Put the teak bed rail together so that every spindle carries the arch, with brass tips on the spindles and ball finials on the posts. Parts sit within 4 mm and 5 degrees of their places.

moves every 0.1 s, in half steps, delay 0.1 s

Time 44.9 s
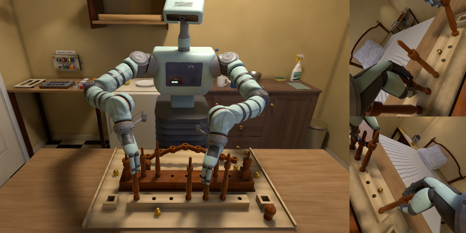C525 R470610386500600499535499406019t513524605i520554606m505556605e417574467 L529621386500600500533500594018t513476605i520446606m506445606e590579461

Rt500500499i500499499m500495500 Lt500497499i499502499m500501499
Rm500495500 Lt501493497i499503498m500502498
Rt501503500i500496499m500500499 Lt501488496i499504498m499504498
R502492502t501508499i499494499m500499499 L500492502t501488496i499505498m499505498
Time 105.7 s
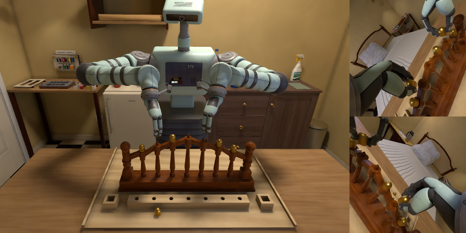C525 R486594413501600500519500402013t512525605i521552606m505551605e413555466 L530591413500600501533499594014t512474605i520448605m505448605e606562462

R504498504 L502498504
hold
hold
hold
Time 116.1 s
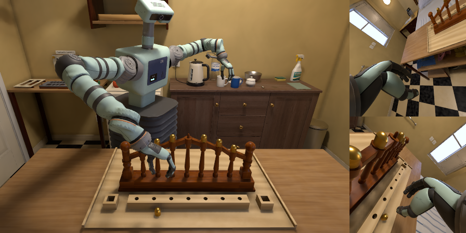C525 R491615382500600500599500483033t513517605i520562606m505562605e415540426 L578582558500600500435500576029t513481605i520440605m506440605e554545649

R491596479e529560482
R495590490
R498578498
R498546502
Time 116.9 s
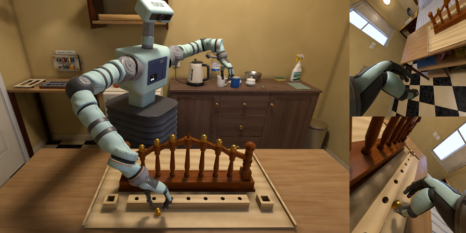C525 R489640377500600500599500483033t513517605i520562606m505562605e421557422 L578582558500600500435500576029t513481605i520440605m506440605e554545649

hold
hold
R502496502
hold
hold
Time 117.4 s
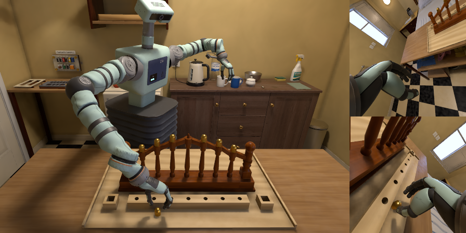C525 R489640377500600500599500483033t513517605i520562606m505562605e422557422 L578582558500600500435500576029t513481605i520440605m506440605e554545649

hold
R496510500500498500500e500522500
R496526498t500504500i500495499m500497500e500536502
R496536500t500506500i500493499m500495500e502542502
R498534500t500506500m500495500e504540502
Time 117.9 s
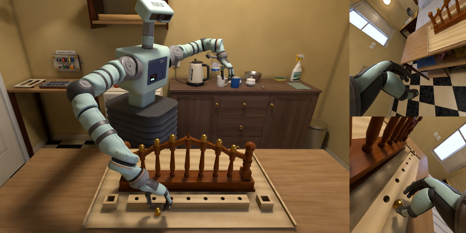C525 R489643376500600500599500484032t513517605i520561606m505562605e421561422 L578582558500600500435500576029t513481605i520440605m506440605e554545649

R498518502t500505500i500495500m500495500e502524502
Rt500505500i500496500m500495500
Rt500504500i500496500m500495500
Ri500495500m500495500
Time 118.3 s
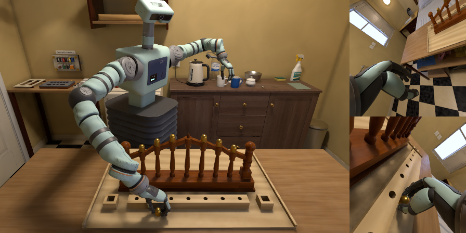C525 R489648376500600500599500484019t513523605i520555605m505556605e422566422 L578582558500600500435500576029t513481605i520440605m506440605e554545649

Rt500500499i500501500m500495500
R500498500t500505498i499499499m500499499
Rt501511497i499497499m500498498
R498492502
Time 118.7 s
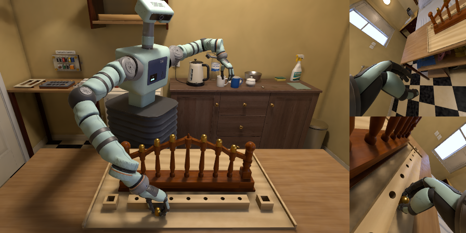C525 R489648376500600500599500484016t513523605i520553605m506551606e422566422 L578582558500600500435500576029t513481605i520440605m506440605e554545649

R500468504t501509498
R504440508t500507499i499495499m500496499
R509420519
R516410529t500508498i499495498
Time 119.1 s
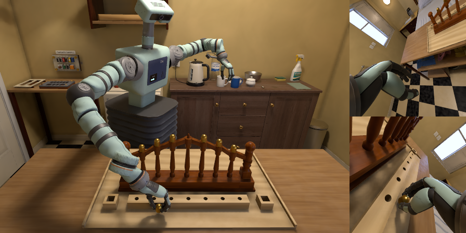C525 R489644377500600500599500484015t513526604i520554606m506553605e420562422 L578582558500600500435500576029t513481605i520440605m506440605e554545649

R522410537t501510497m499496498
R527414542t501511496i499495498m499495497
R531416544502500500500m500495498
R533420546
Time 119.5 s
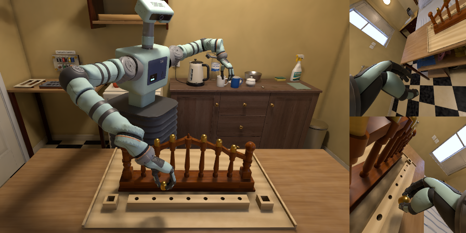C525 R493625383500600499599500484014t512526605i520553605m505552605e417548424 L578582558500600500435500576029t513481605i520440605m506440605e554545649

R533422550t501510497
R533422552
R533424554
R536426556
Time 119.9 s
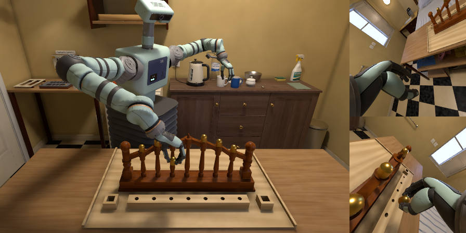C525 R502606395500600500599500484014t512526604i520553605m506552605e415539426 L578582558500600500435500576029t513481605i520440605m506440605e554545649

R538428556
R538432556
R535452554
R531472548
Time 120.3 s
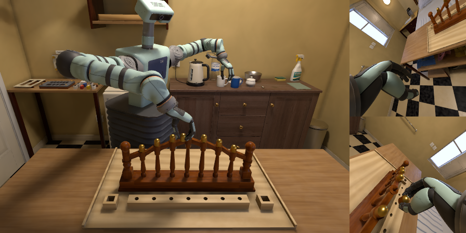C525 R510591407500600500599500484014t512526604i520553605m506552605e416537426 L578582558500600500435500576029t513481605i520440605m506440605e554545649

R518488529
hold
R498496502
hold
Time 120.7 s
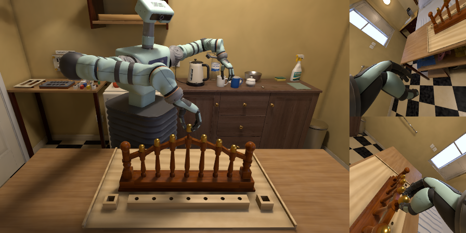C525 R515588413500600500599500484014t512526604i520553605m506552605e419538425 L578583558500600500435500576029t513481605i520440605m506440605e554545649

R498498502
R496506502
R494514500
R494522500
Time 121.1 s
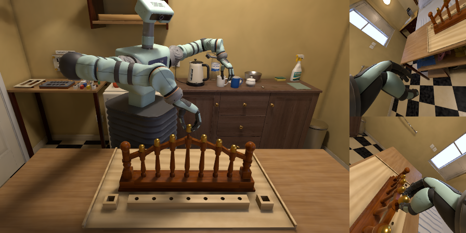C525 R514589413500600500599500484014t512526604i520553605m506552605e419538425 L578582558500600500435500576029t513481605i520440605m506440605e554545649

R496526502t501508498i500496499m499496498
R498520502t500503500i500499500m500499500
R498510502t500499500i500501500m500501500
R498502502t500499500i500501500
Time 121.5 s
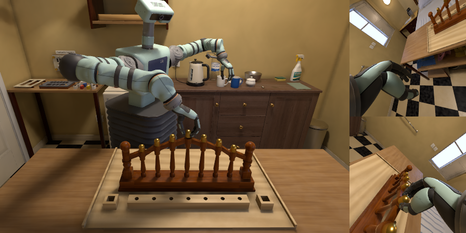C525 R514594413500600500599500484015t512526604i520554605m505553605e419539425 L578582558500600500435500576029t513481605i520440605m506440605e554545649

Rt500498500i500502500m500502500
Rt500498500i500503500m500503500
Rt500495500i500505500m500507500
Rm500505500
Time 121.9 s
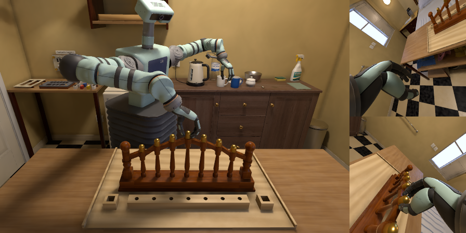C525 R514595413500600500599500484019t512524604i520556605m506555605e419539425 L578582558500600500435500576029t513481605i520440605m506440605e554545649

hold
Rt501498500
R496498500
hold
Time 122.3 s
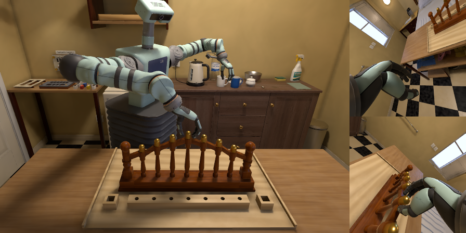C525 R514595413500600500599500484028t512519604i520560605m506560605e419539425 L578582558500600500435500576029t513481605i520440605m506440605e554545649

R498496502
hold
hold
R499468518t500495500i500505500m500505500
R500442538t500489500i500511500m500511500
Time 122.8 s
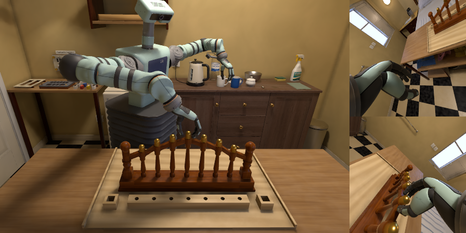C525 R514595413500600500599500484029t513519604i520560605m506560605e419539425 L578582558500600500435500576029t513481605i520440605m506440605e554545649

R504446566498502500500t500484500i500515500m500515500
R506462592t500485500i500514500m500514500
R506472602
R508478602
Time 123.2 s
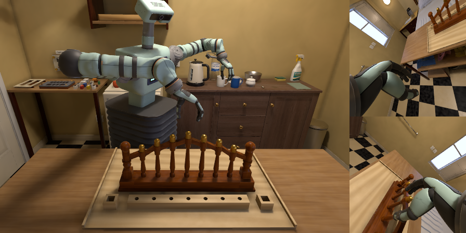C525 R515584429500600499599500483061t513503605i520576606m506576606e418536426 L578582558500600500435500576029t513481605i520440605m506440605e554545649

R508490596e533506488
R505500580
R503500548
hold
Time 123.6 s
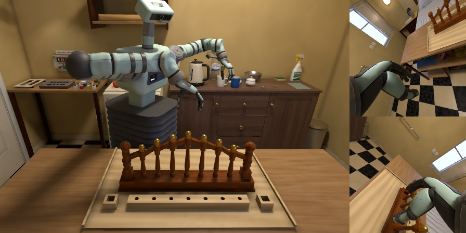C525 R517583448500600499599500483067t513499605i520578605m506579606e425537423 L578583558500600500435500576029t513481605i520440605m506440605e554545649

R498498502
hold
hold
hold
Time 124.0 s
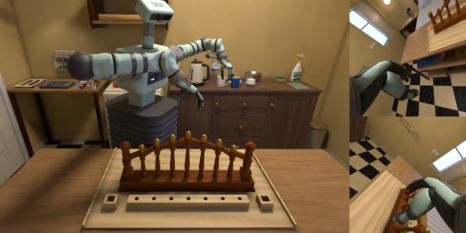C525 R517583449500600499599500483067t513499605i520578605m506579606e426538423 L578582558500600500435500576029t513481605i520440605m506440605e554545649

hold
hold
hold
hold
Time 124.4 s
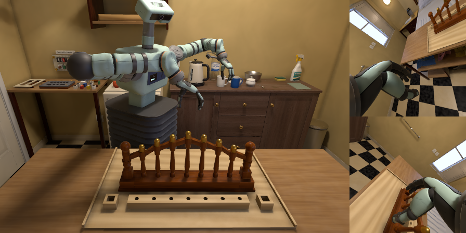C525 R517583449500600500599500483067t513499605i520578605m506579606e426538423 L578582558500600500435500576029t513481605i520440605m506440605e554545649

hold
hold
hold
hold
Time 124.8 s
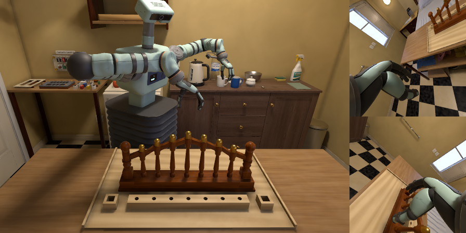C525 R517583449500600500599500483067t513499605i520578605m506579606e426538423 L578582558500600500435500576029t513481605i520440605m506440605e554545649

done
